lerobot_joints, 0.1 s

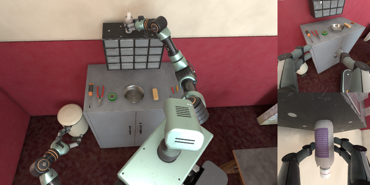R joints 43 50 90 -130 69 90, 689 -507 458, 90 0 -43, 0 100 0, 40, tips 0 -27 145, 12 30 146, -12 28 146. L joints 9 23 107 -99 80 -150, 508 138 199, 27 -86 -43, -96 -28 -5, 62, tips 0 40 146, 12 -38 146, -12 -39 146. Torso joints 835. Camera 35 195 1167, 33 -43 -84, -76 -65 3
{"right_j1.pos": 43.3, "right_j2.pos": 50.2, "right_j3.pos": 90.4, "right_j4.pos": -130.1, "right_j5.pos": 68.7, "right_j6.pos": 90.4, "right_grip.pos": 31, "right_thumb_x.pos": 0.0, "right_thumb_y.pos": -27.3, "right_thumb_z.pos": 144.5, "right_index_x.pos": 11.5, "right_index_y.pos": 30.2, "right_index_z.pos": 145.9, "right_middle_x.pos": -11.5, "right_middle_y.pos": 28.3, "right_middle_z.pos": 146.0, "left_j1.pos": 8.7, "left_j2.pos": 23.3, "left_j3.pos": 106.9, "left_j4.pos": -98.5, "left_j5.pos": 80.5, "left_j6.pos": -150.3, "left_grip.pos": 49, "left_thumb_x.pos": 0.0, "left_thumb_y.pos": 39.9, "left_thumb_z.pos": 145.6, "left_index_x.pos": 11.5, "left_index_y.pos": -38.4, "left_index_z.pos": 146.4, "left_middle_x.pos": -11.5, "left_middle_y.pos": -38.9, "left_middle_z.pos": 146.0, "t1.pos": 835.0}

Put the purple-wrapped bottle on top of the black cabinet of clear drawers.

{"right_j1.pos": 43.4, "right_j2.pos": 50.2, "right_j3.pos": 90.3, "right_j4.pos": -130.1, "right_j5.pos": 68.6, "right_j6.pos": 90.4, "right_grip.pos": 11, "right_thumb_x.pos": 0.0, "right_thumb_y.pos": -18.3, "right_thumb_z.pos": 142.5, "right_index_x.pos": 11.5, "right_index_y.pos": 22.3, "right_index_z.pos": 144.9, "right_middle_x.pos": -11.5, "right_middle_y.pos": 20.3, "right_middle_z.pos": 145.0, "left_j1.pos": 8.7, "left_j2.pos": 23.2, "left_j3.pos": 106.8, "left_j4.pos": -98.6, "left_j5.pos": 80.5, "left_j6.pos": -150.3, "left_grip.pos": 49, "left_thumb_x.pos": 0.0, "left_thumb_y.pos": 39.7, "left_thumb_z.pos": 145.6, "left_index_x.pos": 11.5, "left_index_y.pos": -38.0, "left_index_z.pos": 146.4, "left_middle_x.pos": -11.5, "left_middle_y.pos": -38.5, "left_middle_z.pos": 146.1, "t1.pos": 835.0}
